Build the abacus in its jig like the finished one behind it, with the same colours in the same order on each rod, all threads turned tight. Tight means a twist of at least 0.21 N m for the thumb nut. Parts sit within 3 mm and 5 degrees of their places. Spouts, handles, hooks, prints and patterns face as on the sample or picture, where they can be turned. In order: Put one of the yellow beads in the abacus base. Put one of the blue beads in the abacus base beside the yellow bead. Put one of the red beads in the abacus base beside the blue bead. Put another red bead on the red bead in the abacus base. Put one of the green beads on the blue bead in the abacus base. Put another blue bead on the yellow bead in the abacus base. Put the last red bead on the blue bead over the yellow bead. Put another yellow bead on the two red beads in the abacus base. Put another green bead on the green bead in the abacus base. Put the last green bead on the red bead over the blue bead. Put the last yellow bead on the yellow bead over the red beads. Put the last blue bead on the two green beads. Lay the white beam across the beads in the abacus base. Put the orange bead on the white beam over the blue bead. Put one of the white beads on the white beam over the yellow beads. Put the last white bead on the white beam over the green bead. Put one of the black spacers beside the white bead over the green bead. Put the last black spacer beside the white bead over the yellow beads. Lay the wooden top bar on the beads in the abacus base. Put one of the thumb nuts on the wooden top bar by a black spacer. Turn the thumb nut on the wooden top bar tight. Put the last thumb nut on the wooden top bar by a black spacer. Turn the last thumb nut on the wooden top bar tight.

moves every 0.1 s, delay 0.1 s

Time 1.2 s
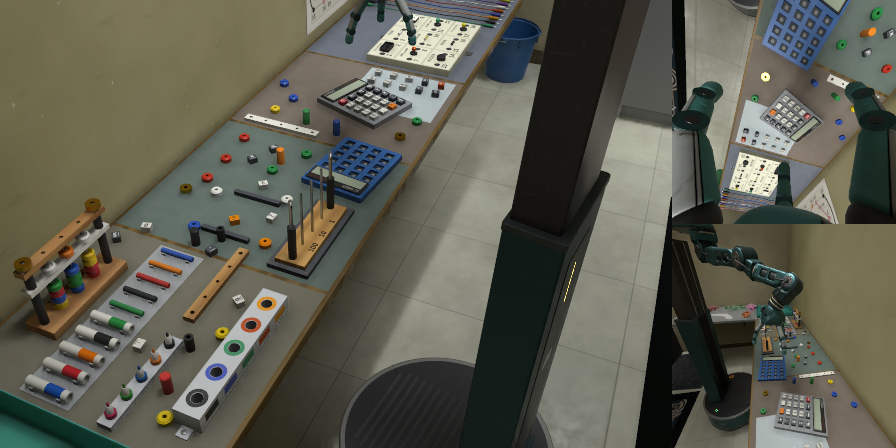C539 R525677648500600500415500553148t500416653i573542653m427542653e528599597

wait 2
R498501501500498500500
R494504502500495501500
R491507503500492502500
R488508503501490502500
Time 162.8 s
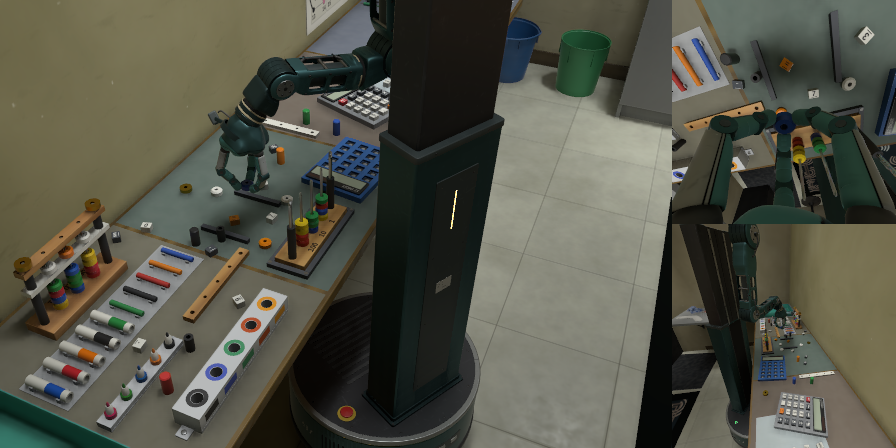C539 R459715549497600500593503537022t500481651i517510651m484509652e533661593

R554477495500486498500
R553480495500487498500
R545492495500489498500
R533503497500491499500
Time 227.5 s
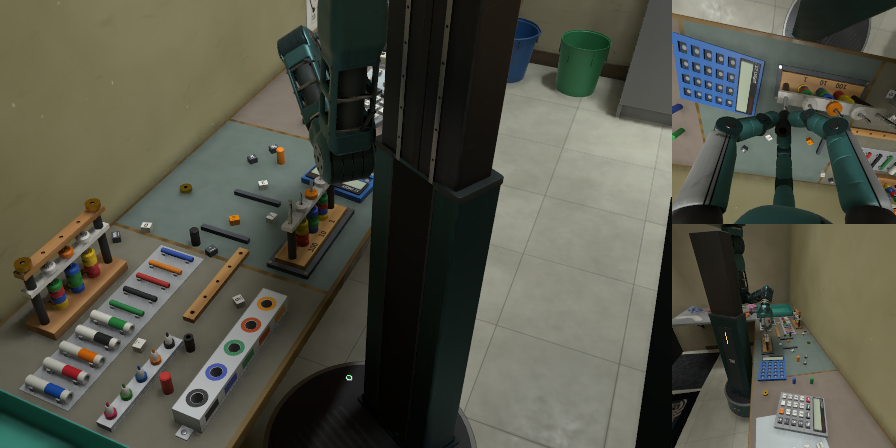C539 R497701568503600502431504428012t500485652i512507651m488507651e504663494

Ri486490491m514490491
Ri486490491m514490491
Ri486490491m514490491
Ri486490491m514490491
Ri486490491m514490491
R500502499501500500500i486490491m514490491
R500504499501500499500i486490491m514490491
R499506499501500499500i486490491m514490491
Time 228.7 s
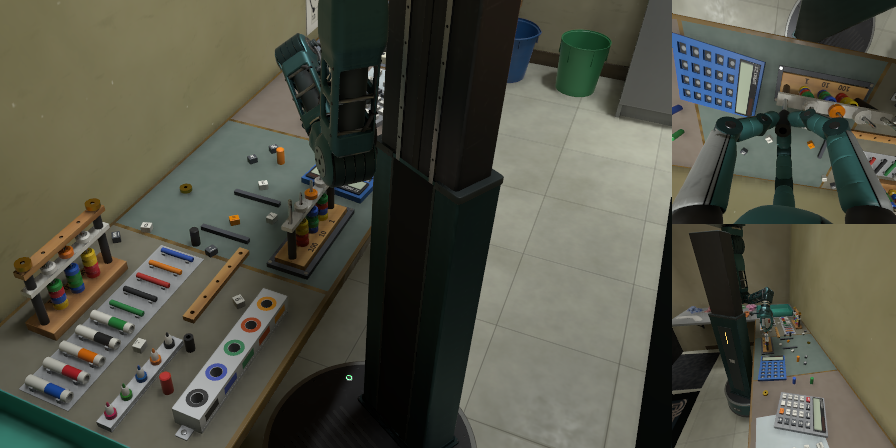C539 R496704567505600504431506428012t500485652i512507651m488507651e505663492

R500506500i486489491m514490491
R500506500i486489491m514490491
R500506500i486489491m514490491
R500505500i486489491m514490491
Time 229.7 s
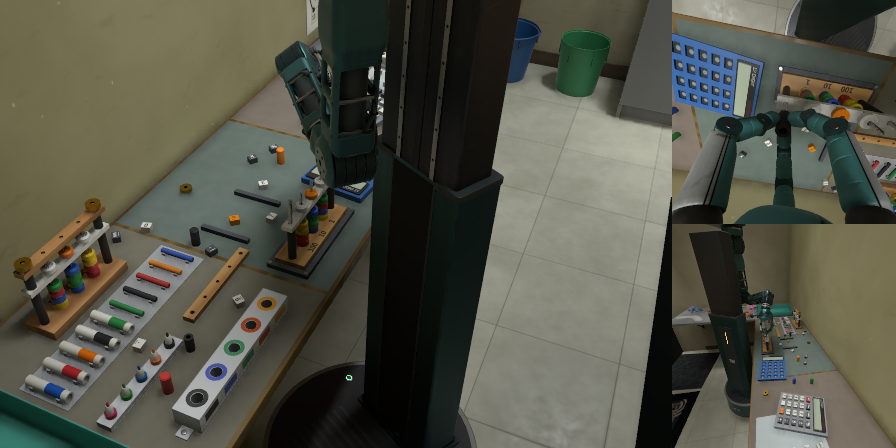C539 R496708567505600504431506428012t500485651i512507651m488507651e505663492

R500515500i486489491m514490491
R500518499501500499500i486489491m514490491
R500518500i486489491m514490491
R500517500i486489491m514490491
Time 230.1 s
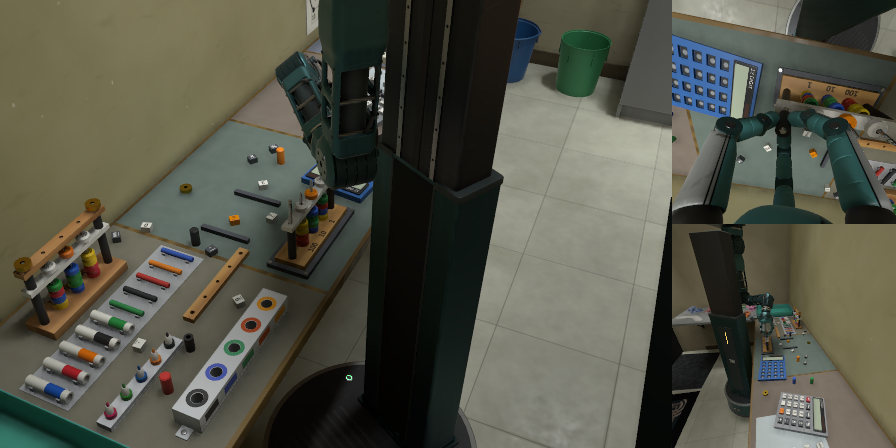C539 R497715567505600505431507428012t500485651i512507651m488507651e505663491

R500513500i486489491m514490491
Ri486489491m513490491
Ri486489491m513490491
R500500500i486489491m513490491
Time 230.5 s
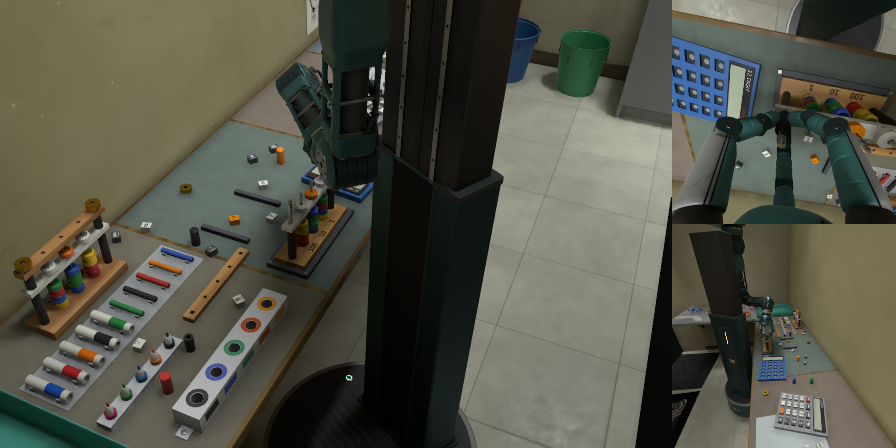C539 R497718567505600505431507428012t500485651i512507651m488507651e505663490

Ri486489491m513490491
Rt500508496i491493495m508494495
Rt500501499i498499499m502499499
Rt500499500i501500500m499500500
Rt500499500i501501500m499501500
Rt500498500i502501500m498501500
Rt500498500
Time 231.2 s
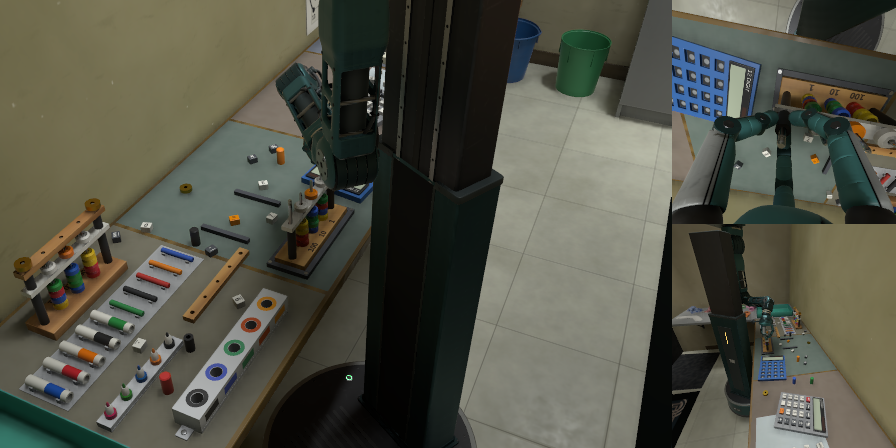C539 R497718567505600505431507428016t500483652i514508652m487508652e505663490

Rt500492500i507504500m493504500
Rm493504500
hold
Rm496502501
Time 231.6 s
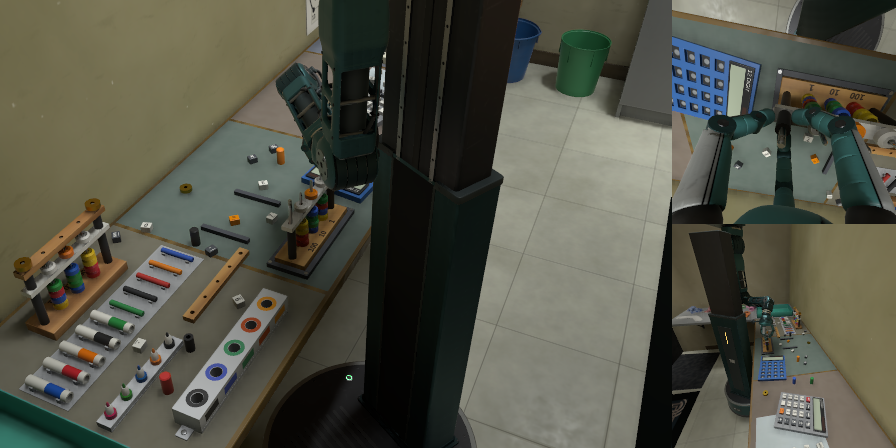C539 R497718567505600505431507428029t500476652i520511652m481511652e505663490

Ri502501501
hold
R500495500
R500483500
R499470499499499500500
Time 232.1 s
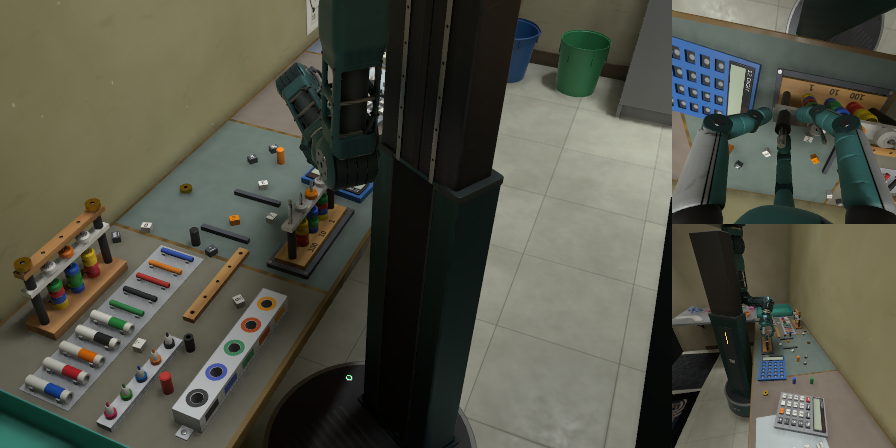C539 R497717567505600505431507428034t500475652i522513653m478512653e505663491

R496458496499498500500
R491458486499495500500
R481472471499491500500
R474489457499487500500
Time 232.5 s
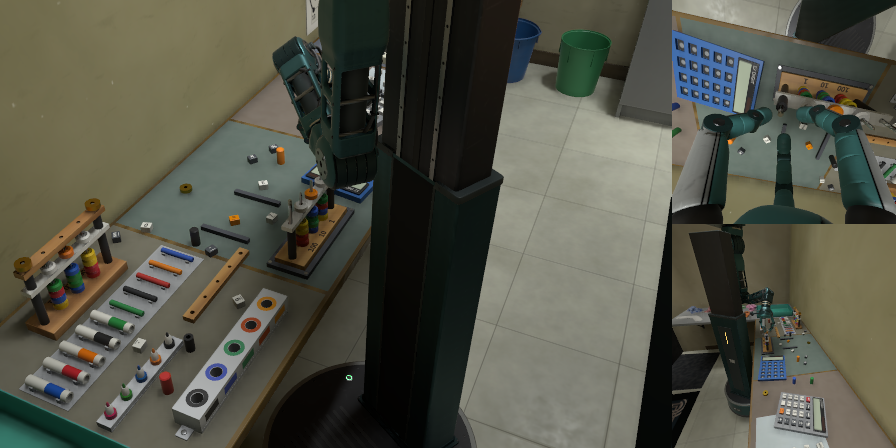C539 R494701564505600504434507425034t500475652i522513653m478512653e506663489

R470500451499485500500
R470505451498484500500
R470507452498485500500
R469508452498485501500
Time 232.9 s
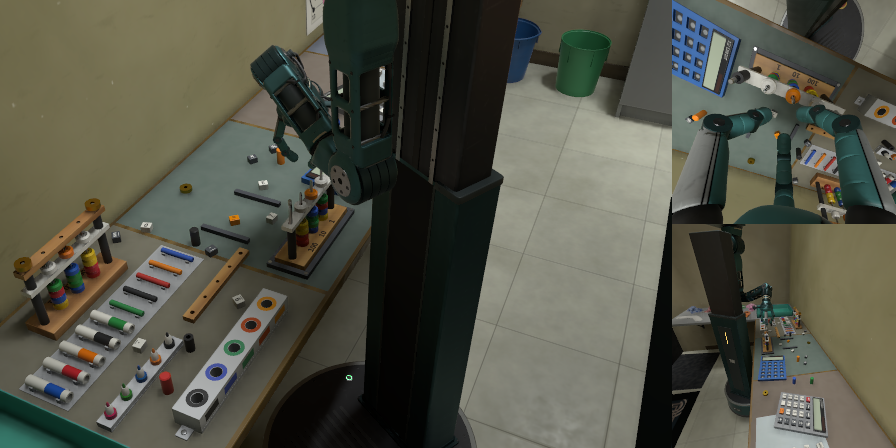C539 R482700544505600504452506413034t500475652i522513653m478512653e515662480

R469510452498485501500
R470512453498484501500
R470514452498484501500
R471516452497484501500
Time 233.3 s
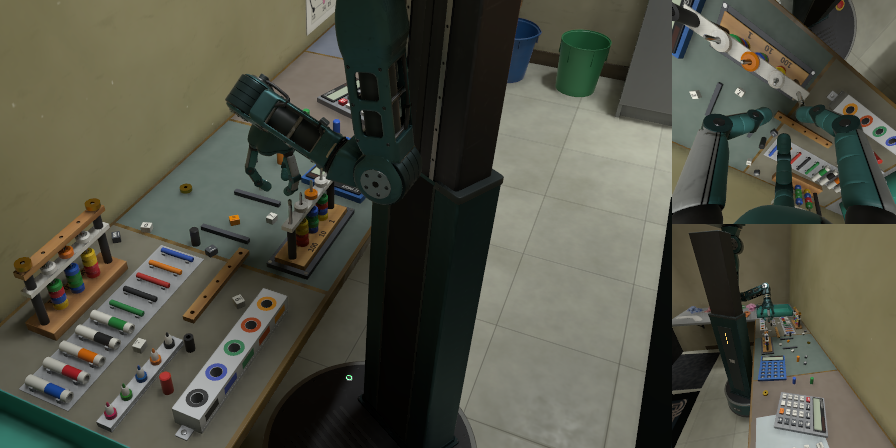C539 R470704525504600504472505404034t500475652i522513653m478512653e523661483

R471519453497484501500
R471520454498484501500
R471520453498484502500
R470519453498484502500
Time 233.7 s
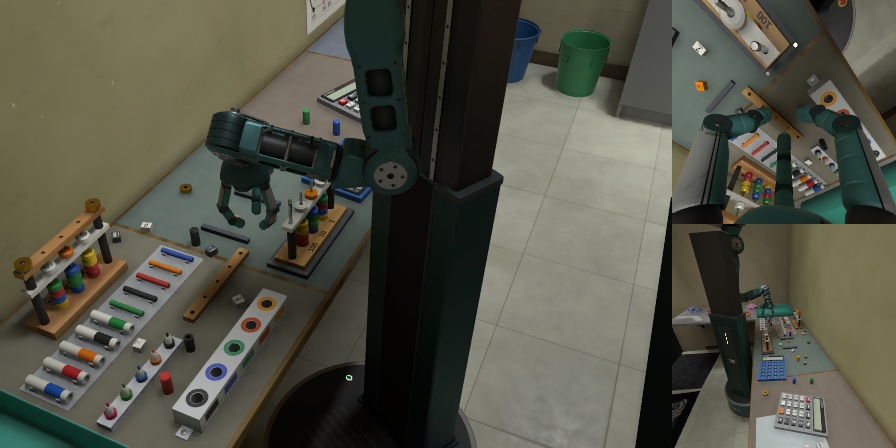C539 R458711506502600503494503400034t500475652i522513653m478512653e521662490

R471519453498483501500
R471520453498483501500
R471520453498484501500
R471521454499484501500
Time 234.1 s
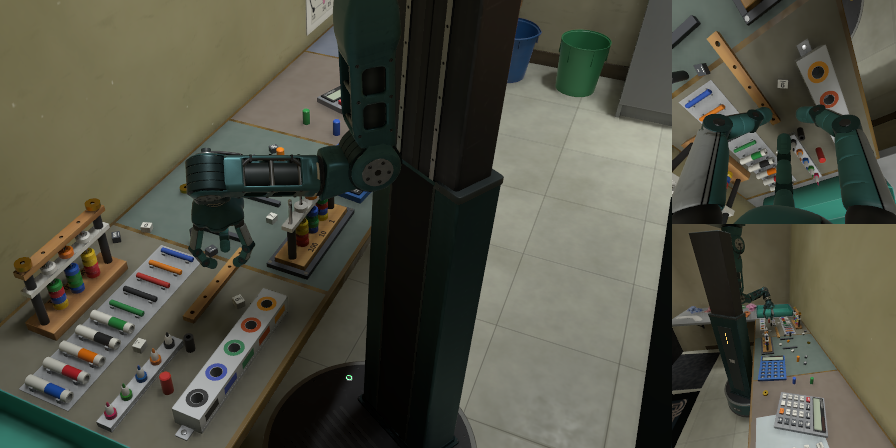C539 R447719487501600501517501402034t500475652i522513653m478512653e510663490

R472522456499484500500
R475524460499486500500
R481525469499489500500
R488522480499493501500
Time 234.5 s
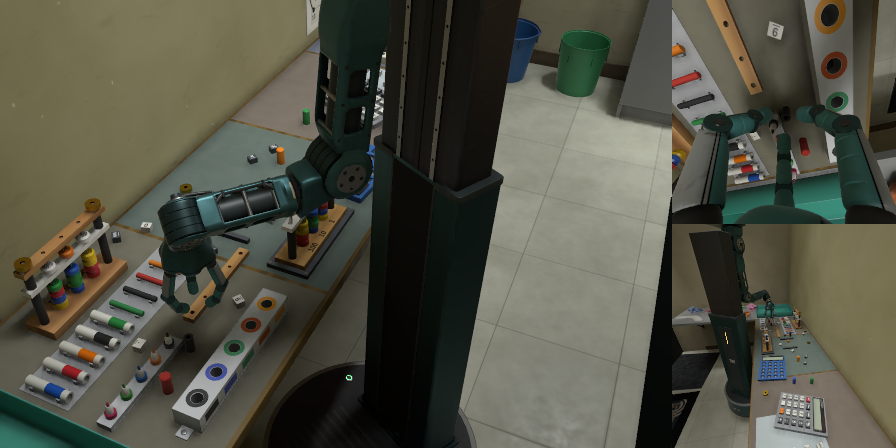C539 R436729469501600501537501407034t500475652i522513653m478512653e498662484

R495512491
hold
hold
hold
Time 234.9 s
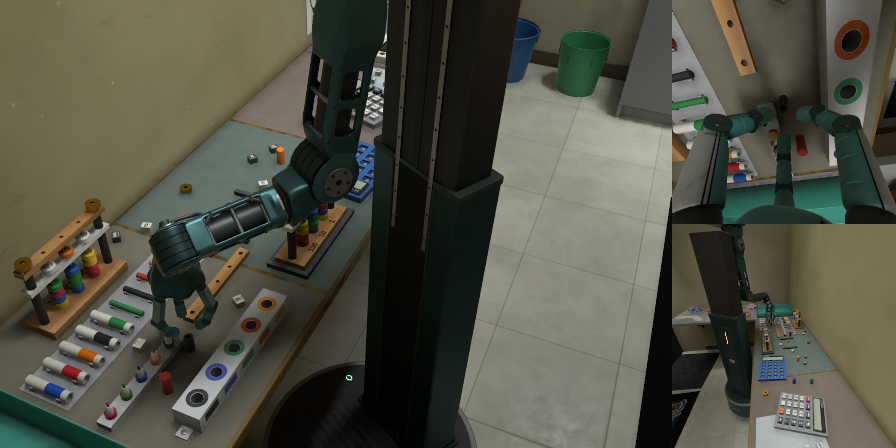C539 R434733465500600500541500409034t500475652i522513653m478512653e496662483

hold
hold
R500510501t500503501i497498500m502499500
R500521502t500503499i494497498m505497498
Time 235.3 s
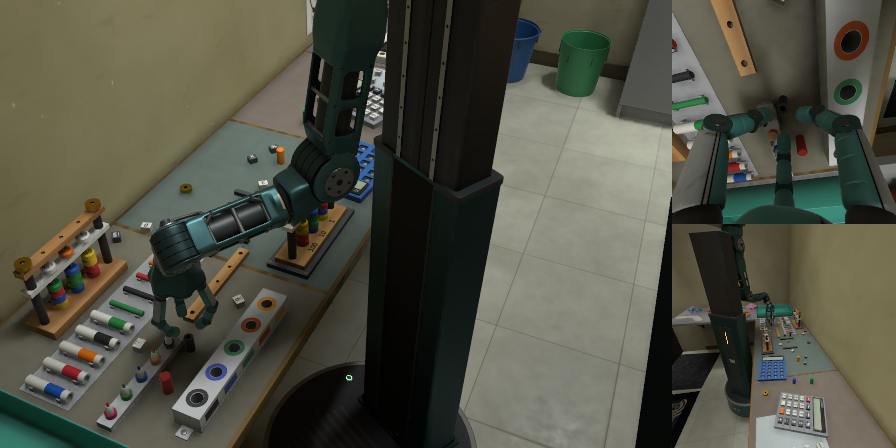C539 R434733465500600500541500409034t500475652i522513653m478512653e496662483

R500525502500500499500t500501501i498499500m502499500
R499523501t500503499i496498498m504498498
R499521500t500500501i501501501m499500501
R500518500
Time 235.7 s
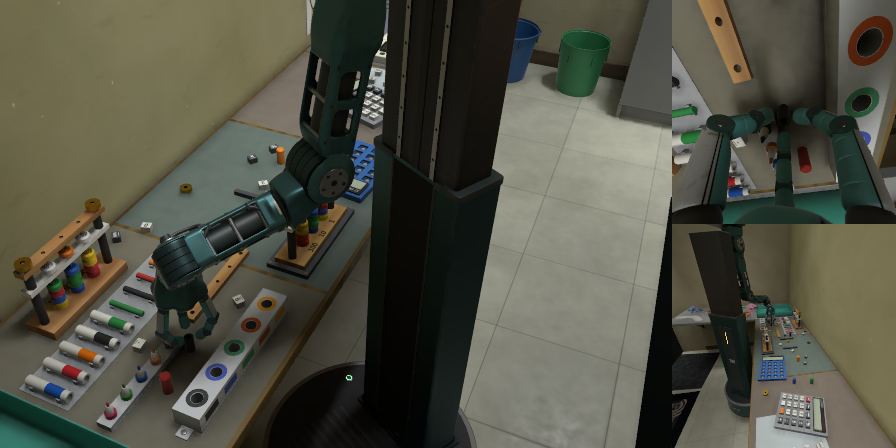C539 R434743466501600500541500409026t500478652i518510652m482510652e493661481

R500510500
hold
R500500500
hold
Rt500503500i497498500m503498500
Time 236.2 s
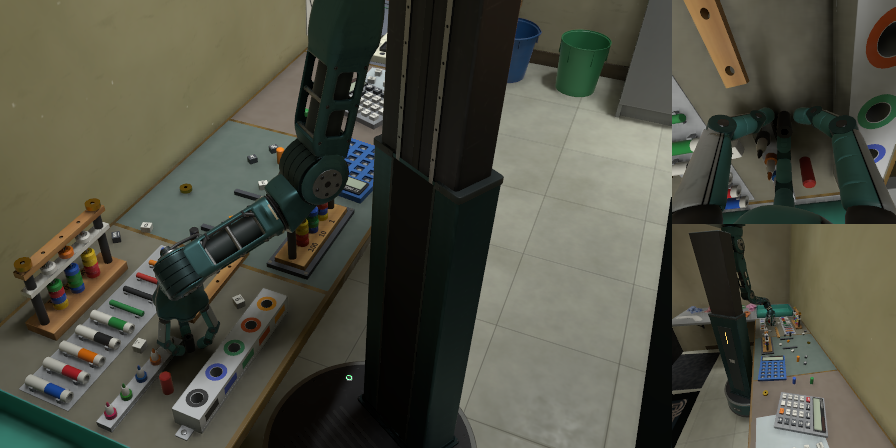C539 R434747466501600500541500409028t500478653i519511653m481511653e492661481

Rt500506500i495497500m505497500
hold
Rt500506500i495497500m505497500
Rt500502499i497498499m503498499
Rt500507497i491495496m508495496
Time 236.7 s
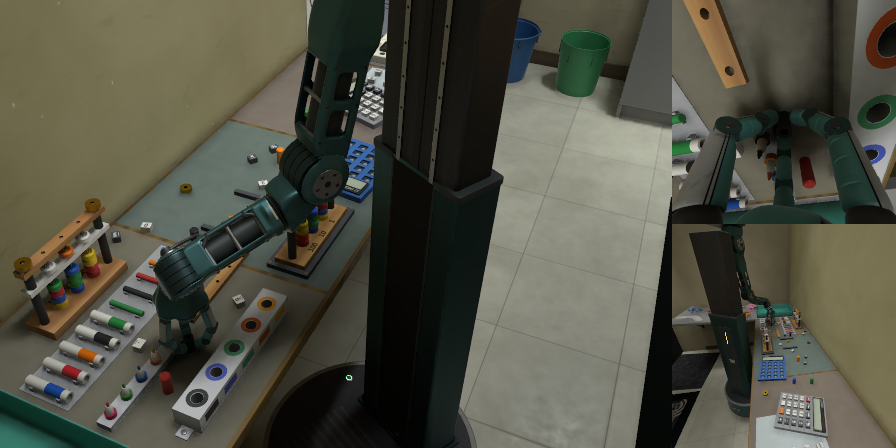C539 R434747466501600500541500409016t500484653i514508653m486508653e492661481

Rt500511494i486492491m514492491
Rt500514493i483490489m517490489
hold
Rm516491491
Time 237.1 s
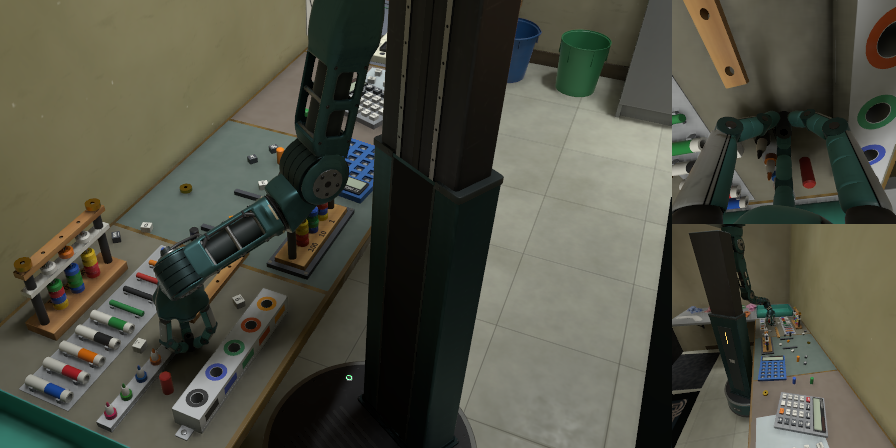C539 R434747466501600500541500409012t500486652i512507652m488507651e492661481

hold
hold
R500487500
R501473501
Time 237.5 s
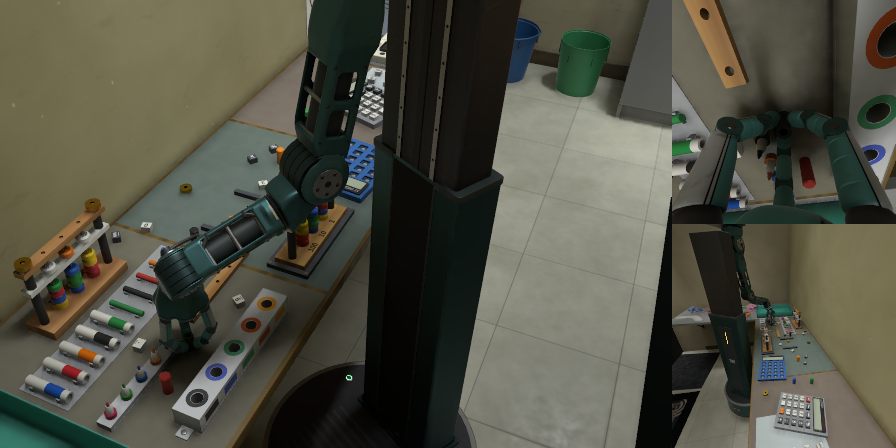C539 R434747466501600500541500409012t500486652i512507652m488507651e493661481

R505460507
R510456516
R517458527
R523464536
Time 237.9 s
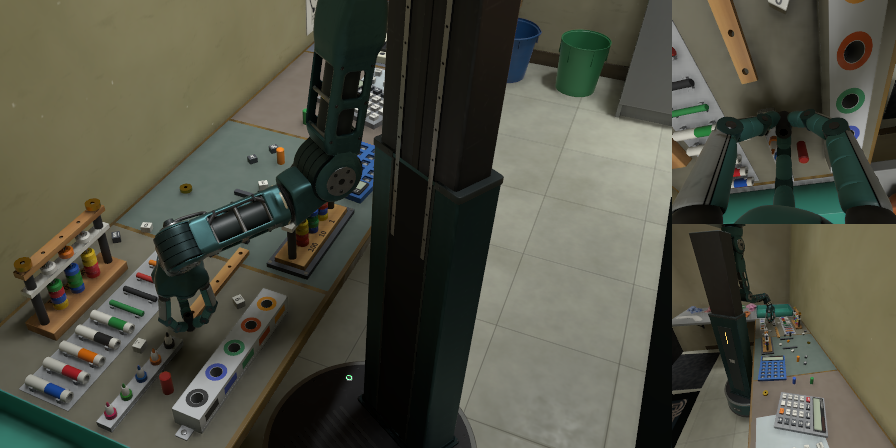C539 R436730470500600500541500409012t500486652i512507652m488507651e502663487

R527469542
R527472544
R527473544
R528474543
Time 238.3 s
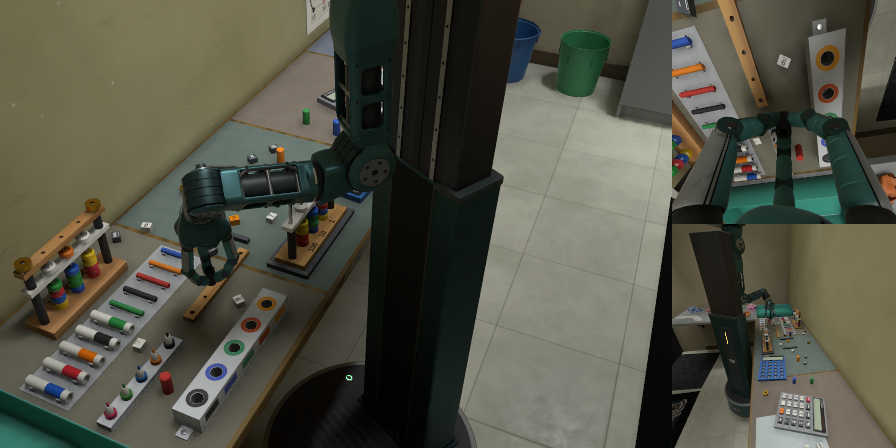C539 R447718487501600500541499409012t500486652i512507652m488507651e518662492

R528474543
R529475543
R531476541
R534477540501499500500
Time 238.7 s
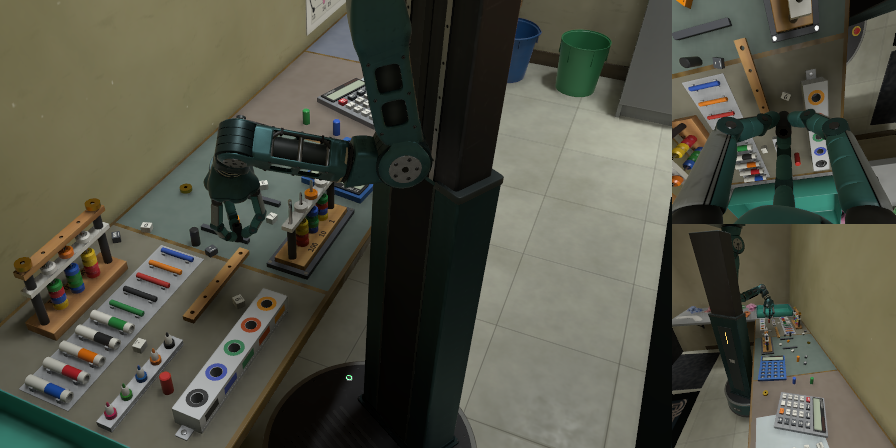C539 R458707505501600499541499409012t500486652i512507652m488507651e532659487

R535480536
R535483533501498500500
R532492528i485490491m515490491
R526503523501499500500i485490491m515490491
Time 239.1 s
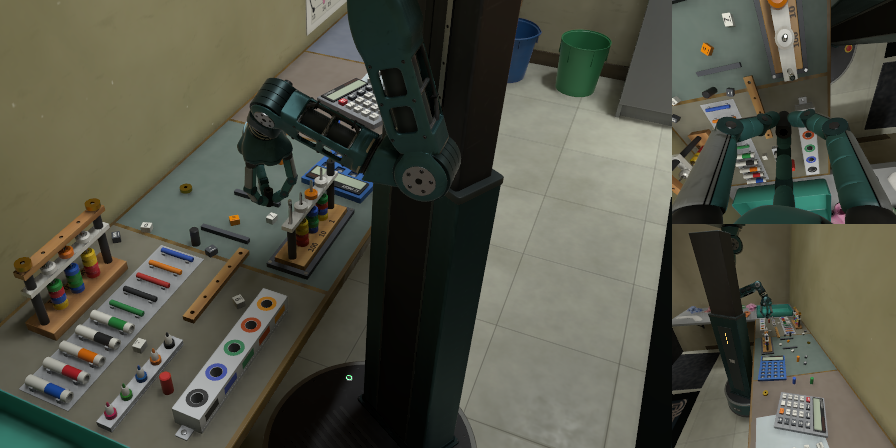C539 R472699519500600500543500410012t500486652i512507652m488507651e535655470

R516507514i485490491m515490491
R507505506i485490490m515490491
Ri485490490m514490491
Ri485490490m514490491
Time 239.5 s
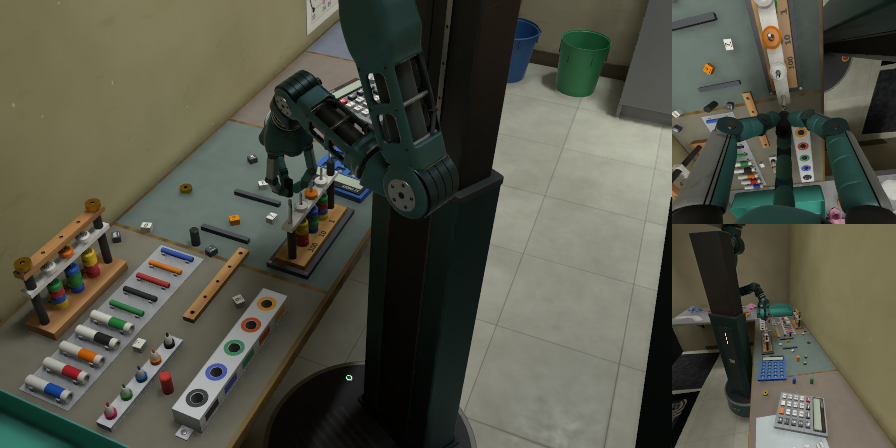C539 R478701524500600500544500410012t500486652i512507652m488507651e533655464

Ri485490491m514490491
Ri485490491m514490491
Ri485490491m514490491
R500500500500499500500i485489491m514490491
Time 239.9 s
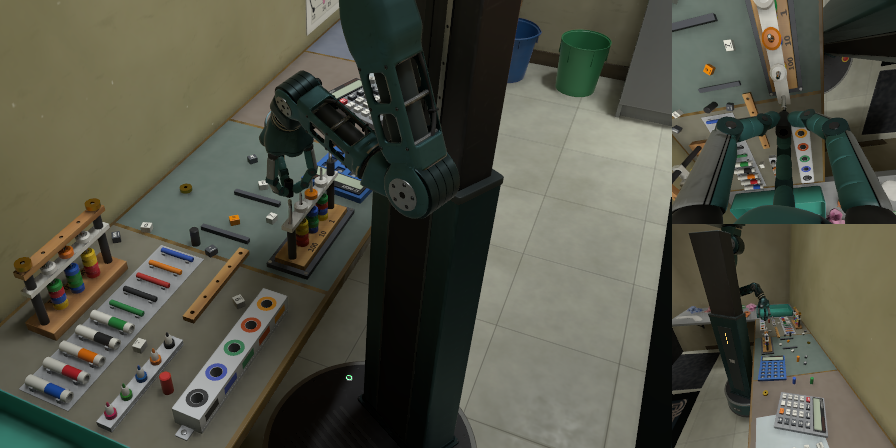C539 R478701524500600500544500410012t500486652i512507652m488507651e533655464

Ri485489490m514490491
Ri485489490m514490491
Ri485489490m514490491
R500501500i485489490m514490491
R500504501i485489490m514490491
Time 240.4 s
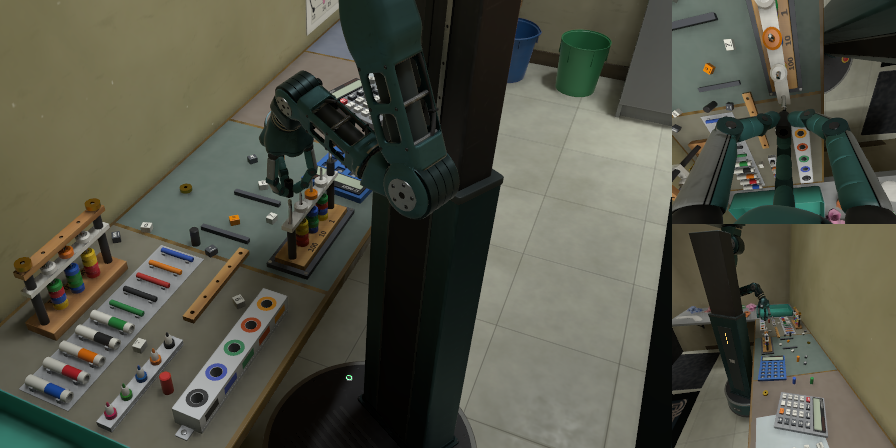C539 R478701524500600500544500410012t500486652i512507652m488507651e533654463

R500506501i485489490m514490491
R500506501i485489490m514490491
R500506501i485489490m514490491
R500506500i485489490m514490491
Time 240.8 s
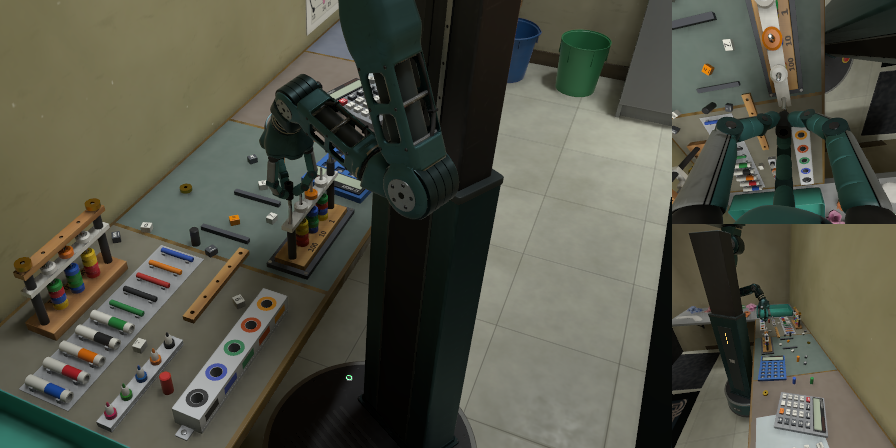C539 R478703525500600500544500410012t500486652i512507652m488507651e533654463

R500506500i485489491m514490492
R500506500i486489491m514490492
R500506500500501500500i486489491m514490492
R500506500i485489490m514489491
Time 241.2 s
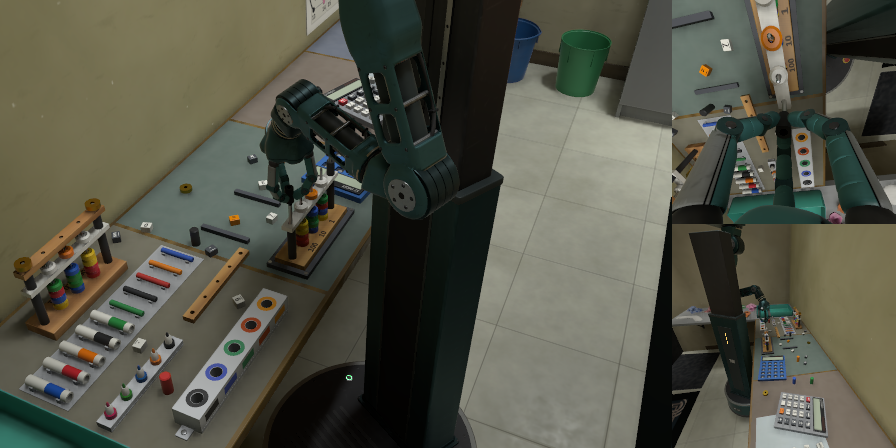C539 R478706525500600500544500410012t500486652i512507652m488507652e533654463

R500506500i485489491m514489491
R500504500i486489491m514489491
Ri486489491m514489491
Ri486489490m514489491
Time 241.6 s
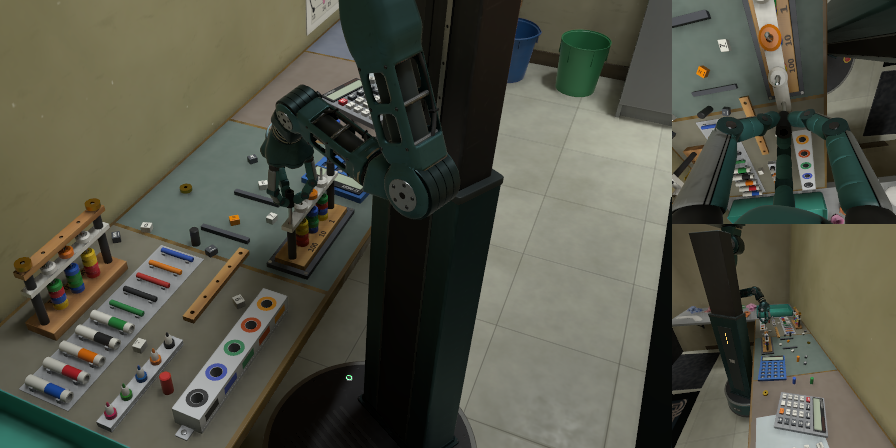C539 R478708525500600500544500410012t500486652i512507652m488507652e533654463

Ri486489490m514489491
Ri486488491m514489491
R500505500t500514493i486489491m514489491
R500512500501500499500i486489491m514489491
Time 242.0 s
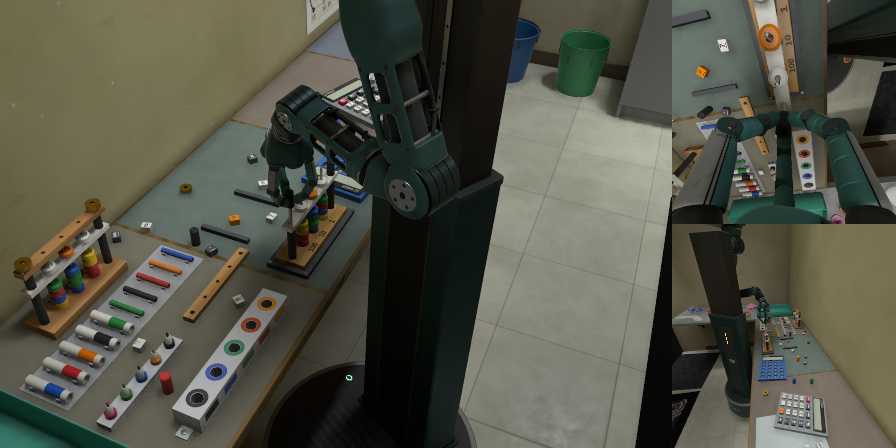C539 R478708525500600500544500410012t500486652i512507652m488507652e533654463

R500517500i486488491m514489491
R499519500i486488491m514489491
R499518500500499500500i486488491m514489491
R500515500i486488490m514489491
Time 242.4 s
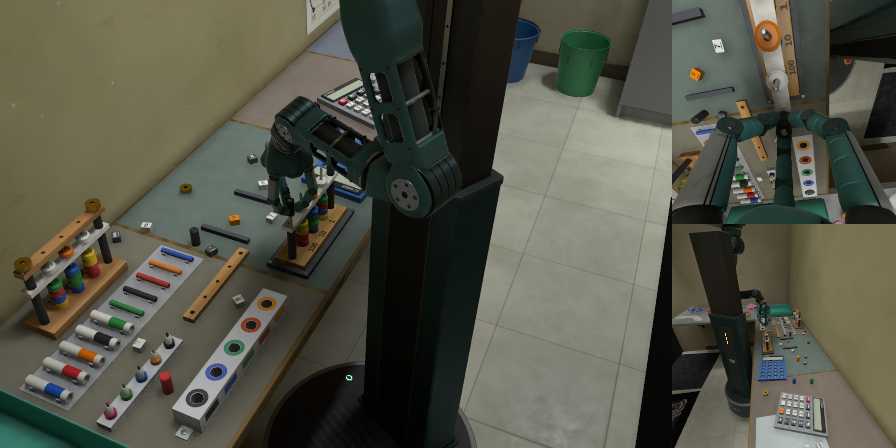C539 R478715525501600501544500410012t500486652i512507652m488507652e534654464

R500509500t500513493i486488490m514489491
R500504500i486488490m514489491
Ri486488491m514489491
Ri486488491m514489491
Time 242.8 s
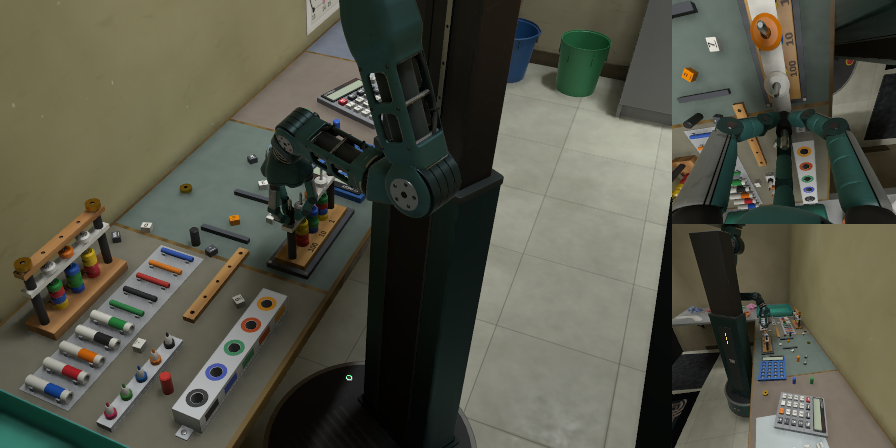C539 R478718525501600501545500410012t500486652i512507652m488507652e533654464

Rt500511494i488490492m512490492
Rt500505498i495496497m505496497
Rt500499500i501500500m499500500
Rt500499500
Rt500498500i501501500m499501500
Rt500498500i502501500m498501500
Rt500496500i504502500m496502500
Rt500490500i509505500m491505500
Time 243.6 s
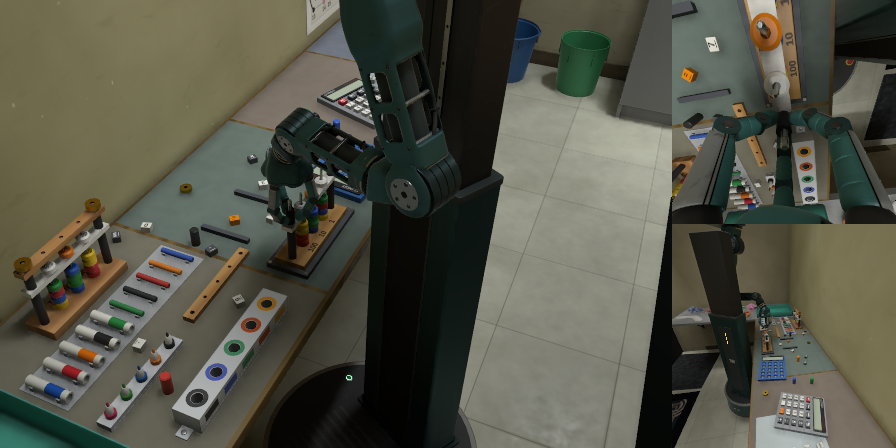C539 R478718525501600501545500410019t500482652i515509652m485509652e533654464

Rt500485500i513508500m487508500
hold
hold
Rt500497500
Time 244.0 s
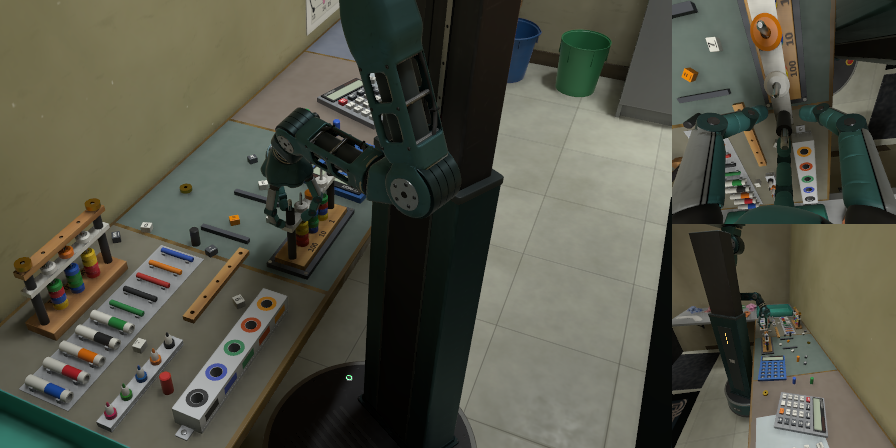C539 R478718525501600501545500410047t500468652i527516652m473516652e533654464

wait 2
R500499500
R500489500
R500476500
R497462499500501501500
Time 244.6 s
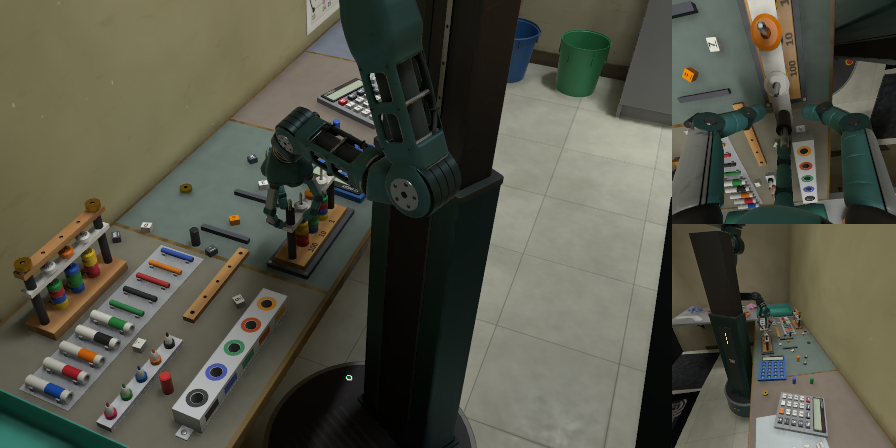C539 R478715525501600501544500410049t500467652i528516652m472516652e534654464

R493456497500502501500
R480474492500505500500
R466503487499509500500
R456524484499511500500
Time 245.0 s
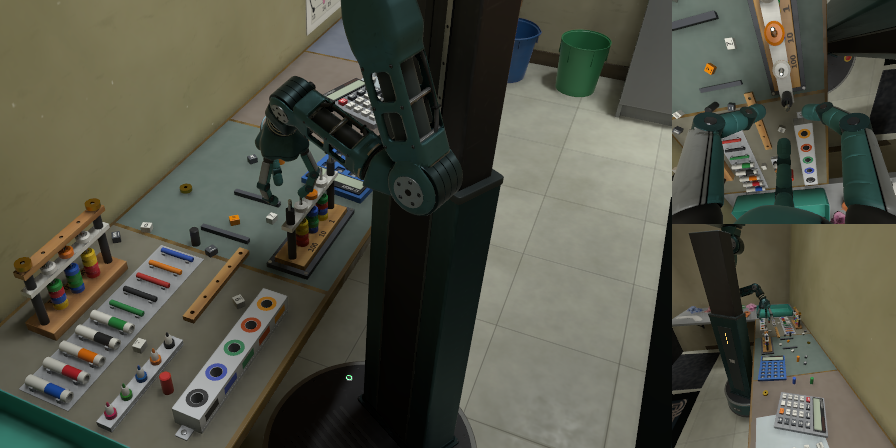C539 R472703522500600501540501408050t500467652i528516652m472516652e534657474

R455532483500511500500
R456535483500510500500
R457536482499510500500
R459537483499510501500
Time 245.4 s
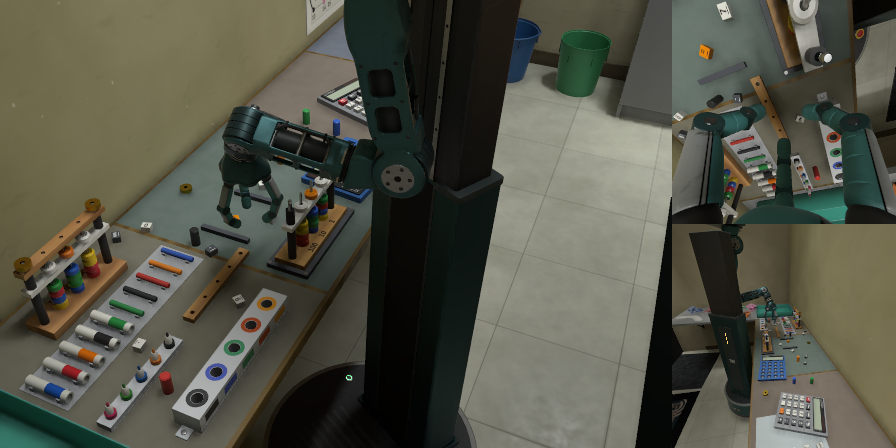C539 R454716515501600501526501403050t500467652i528516652m472516652e521661487

R461539484500510501500
R469537488500508501500
R479533492499505500500
R491522496499503500500
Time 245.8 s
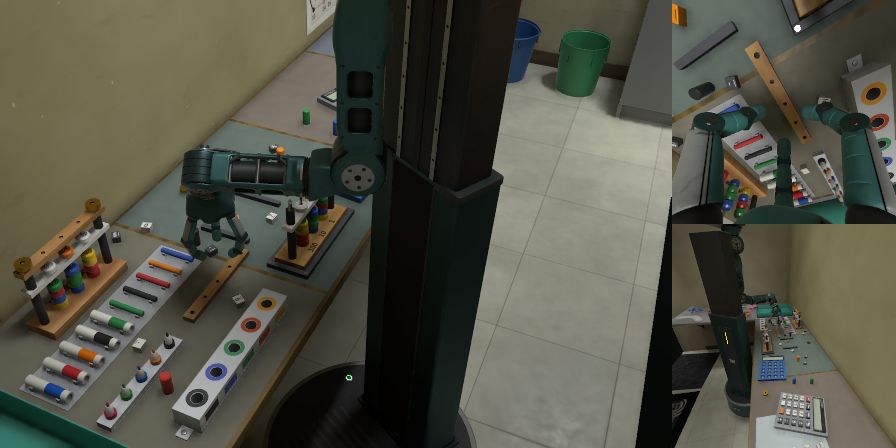C539 R440731509500600501513501401050t500467652i528516652m472516652e506663489

R497510498
hold
hold
hold
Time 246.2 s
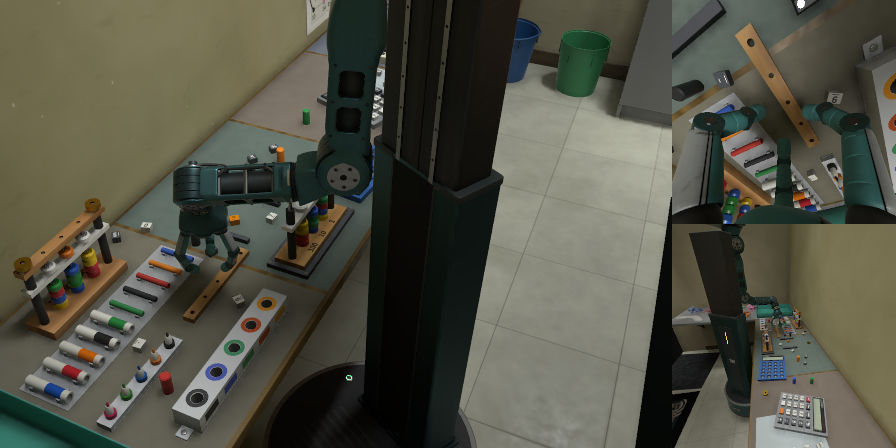C539 R438736508500600500512500401050t500467652i528516652m472516652e504663489

hold
R501510501
R502520502500499500500
R502525502
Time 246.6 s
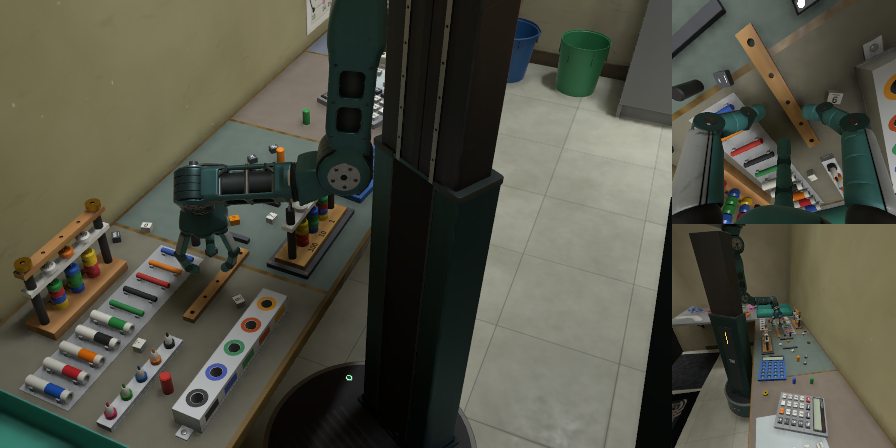C539 R439738509501600500512500401050t500467652i528516652m472516652e504663489

R501523501
R500521500
R500518500
R500510500
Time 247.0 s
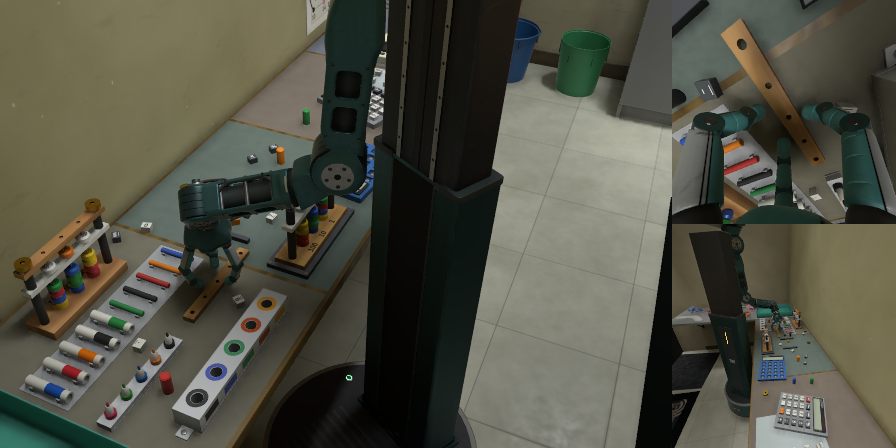C539 R439748509501600500512500401050t500467652i528516652m472516652e501663489

R500503500
hold
hold
Rt500505500i496498500m504498500
Rt500511500i491495500m509495500
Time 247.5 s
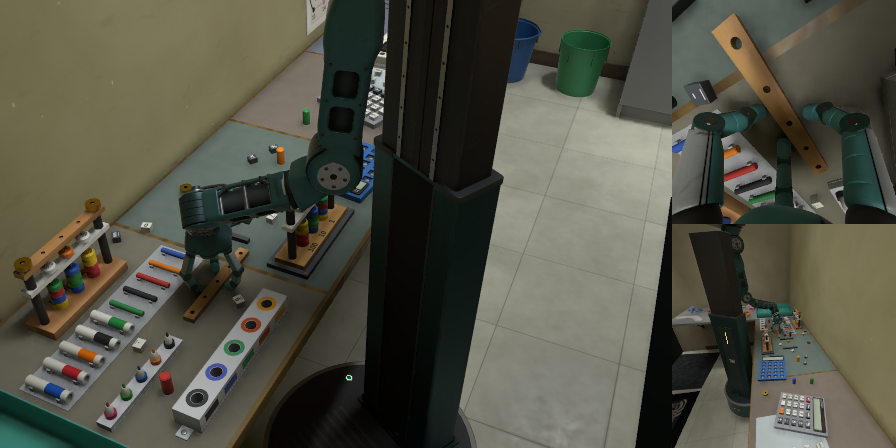C539 R439749509500600500512500401049t500467652i528516652m472516652e500663489

Rt500511500i490494500m509495500
Rt500503499i495497499m505497499
Rt500507497i488493495m511494495
Rt500512494i482490491m516491492
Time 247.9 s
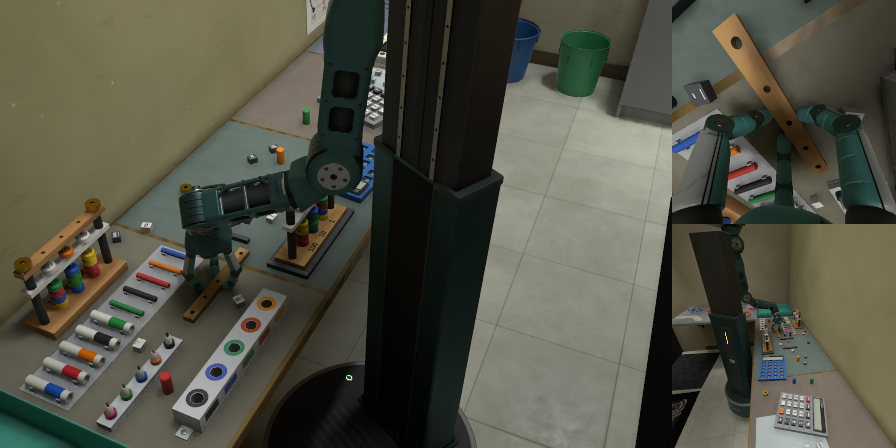C539 R439749509500600500512500401033t500475652i522513652m479512652e500663489

hold
hold
hold
Rt500505498
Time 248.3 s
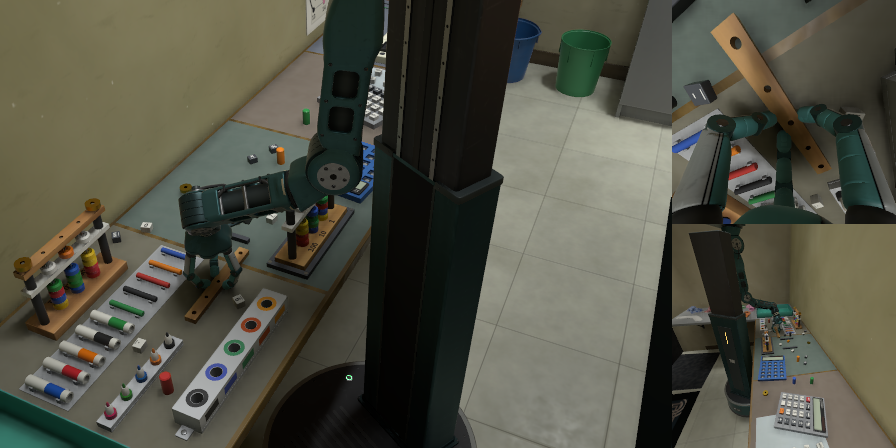C539 R439749509500600500513500401024t500482649i523513652m486508649e500663489

hold
R500493500
R500481500
R503466504
R510456510
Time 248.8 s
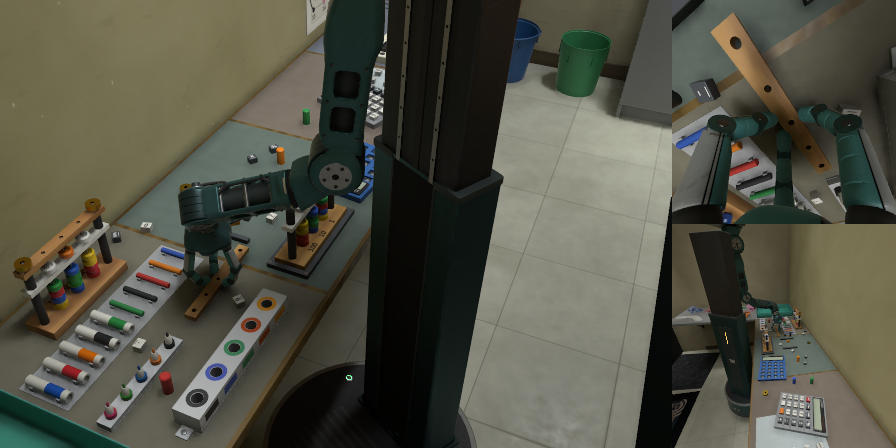C539 R439744509500600500513500401024t500482649i523513652m486508649e504663489

R520454518
R528459527
R534466533500500499500
R536469535500501498500
